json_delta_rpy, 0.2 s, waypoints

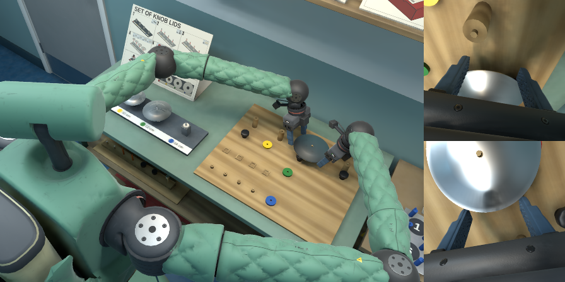R 790 -465 52, 6 29 -95, 98 -22 0, 70. L 821 -325 51, -7 -29 -96, 98 -22 0, 70. Base. Camera -149 -531 1124, 54 34 -77, 57 -82 4

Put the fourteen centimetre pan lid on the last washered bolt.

{"right": {"position": {"x": 0.2, "y": 1.8, "z": 1.5}, "rotation": {"roll": 0.1, "pitch": -0.1, "yaw": 0.0}, "grip": 0.63}, "left": {"position": {"x": -1.4, "y": -2.0, "z": 1.5}, "rotation": {"roll": -0.1, "pitch": 0.0, "yaw": -0.1}}}
